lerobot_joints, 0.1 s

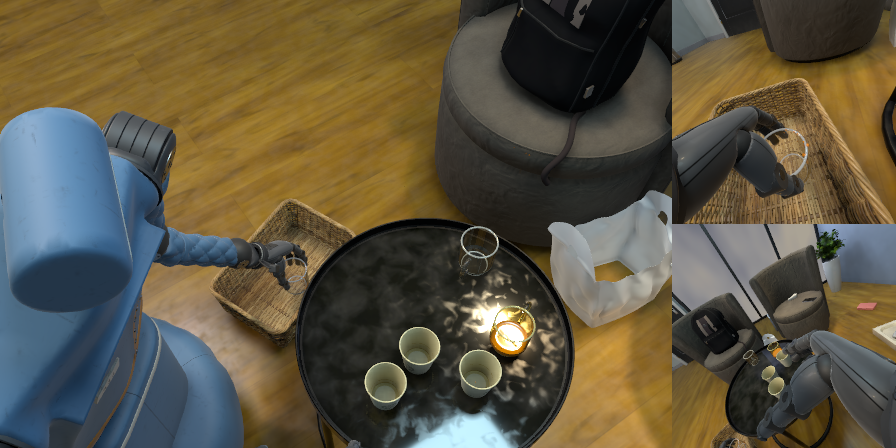R joints 58 56 -26 135 -99 54 -110, 538 -104 738, -23 84 -49, 97 21 -11, 96, tips 17 -13 122, 29 106 124, 6 107 125, -18 107 121. L joints 6 2 36 54 11 -3 44, 302 484 117, 31 -15 -94, -22 -97 8, 64, tips 17 -8 124, 27 -87 125, 6 -89 125, -16 -82 121. Torso joints 21. Camera 662 -313 1623, -16 53 -83, 98 21 -5
{"right_j1.pos": 58.2, "right_j2.pos": 55.6, "right_j3.pos": -26.4, "right_j4.pos": 134.5, "right_j5.pos": -99.4, "right_j6.pos": 54.0, "right_j7.pos": -109.7, "right_grip.pos": 100, "right_thumb_x.pos": 16.8, "right_thumb_y.pos": -12.7, "right_thumb_z.pos": 121.9, "right_index_x.pos": 29.1, "right_index_y.pos": 105.9, "right_index_z.pos": 123.5, "right_middle_x.pos": 5.6, "right_middle_y.pos": 107.0, "right_middle_z.pos": 124.6, "right_ring_x.pos": -18.0, "right_ring_y.pos": 106.8, "right_ring_z.pos": 121.1, "left_j1.pos": 6.5, "left_j2.pos": 1.8, "left_j3.pos": 35.6, "left_j4.pos": 54.1, "left_j5.pos": 11.4, "left_j6.pos": -2.8, "left_j7.pos": 44.0, "left_grip.pos": 66, "left_thumb_x.pos": 17.2, "left_thumb_y.pos": -8.2, "left_thumb_z.pos": 124.0, "left_index_x.pos": 27.3, "left_index_y.pos": -87.3, "left_index_z.pos": 124.9, "left_middle_x.pos": 5.6, "left_middle_y.pos": -89.2, "left_middle_z.pos": 124.8, "left_ring_x.pos": -15.7, "left_ring_y.pos": -81.8, "left_ring_z.pos": 121.0, "t1.pos": 21.5}

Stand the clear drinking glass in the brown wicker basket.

{"right_j1.pos": 58.2, "right_j2.pos": 55.7, "right_j3.pos": -26.4, "right_j4.pos": 134.5, "right_j5.pos": -99.4, "right_j6.pos": 54.0, "right_j7.pos": -109.8, "right_grip.pos": 100, "right_thumb_x.pos": 16.8, "right_thumb_y.pos": -12.7, "right_thumb_z.pos": 121.9, "right_index_x.pos": 29.1, "right_index_y.pos": 105.9, "right_index_z.pos": 123.5, "right_middle_x.pos": 5.6, "right_middle_y.pos": 107.0, "right_middle_z.pos": 124.6, "right_ring_x.pos": -18.0, "right_ring_y.pos": 106.8, "right_ring_z.pos": 121.1, "left_j1.pos": 13.6, "left_j2.pos": 1.7, "left_j3.pos": 41.4, "left_j4.pos": 42.2, "left_j5.pos": 7.8, "left_j6.pos": 2.0, "left_j7.pos": 41.6, "left_grip.pos": 51, "left_thumb_x.pos": 20.6, "left_thumb_y.pos": -40.3, "left_thumb_z.pos": 119.7, "left_index_x.pos": 25.3, "left_index_y.pos": -65.2, "left_index_z.pos": 122.8, "left_middle_x.pos": 5.6, "left_middle_y.pos": -75.7, "left_middle_z.pos": 122.9, "left_ring_x.pos": -15.9, "left_ring_y.pos": -81.6, "left_ring_z.pos": 120.9, "t1.pos": 21.5}
